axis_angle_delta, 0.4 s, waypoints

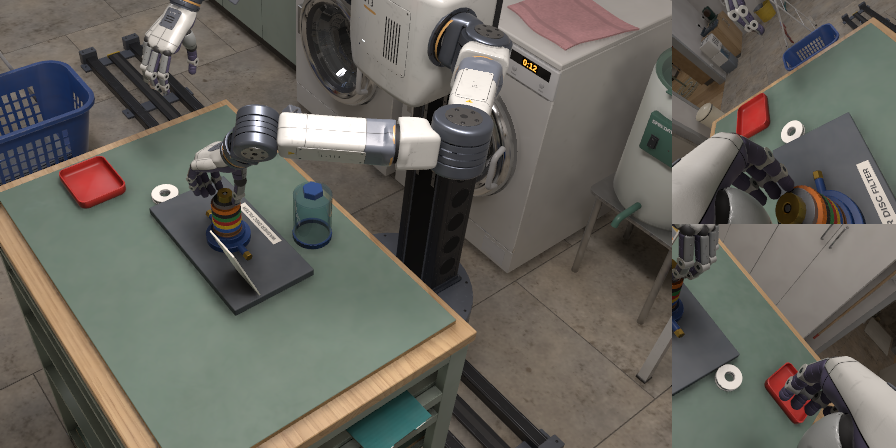R 545 -124 1118, 0 0 -100, 94 34 0, 67, tips 15 6 124, 21 88 125, 4 88 125, -12 89 122, -28 91 109. L 606 157 1057, 0 0 -100, -22 98 0, 35, tips 15 -22 124, 21 -71 126, 4 -72 126, -13 -72 122, -28 -74 110. Base. Camera 1100 1122 2024, -44 -57 -70, -81 59 3

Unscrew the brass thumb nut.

right position: 0.0 0.0 0.0; rotation: -0.17 -0.10 -0.98 0.9; gripper: 6.8; thumb: 0.0 -0.1 0.0; index: 0.0 0.1 0.0; middle: 0.0 0.0 0.0; ring: 0.0 0.0 0.0; little: 0.0 0.0 0.0
left position: 0.1 0.1 0.0; rotation: 0.00 0.00 -1.00 49.5; gripper: 3.5; thumb: 0.0 0.1 0.0; index: 0.0 -0.1 0.0; middle: 0.0 0.0 0.0; ring: 0.0 0.1 0.0; little: 0.0 0.0 0.0
base: 0.0 -0.1 0.0
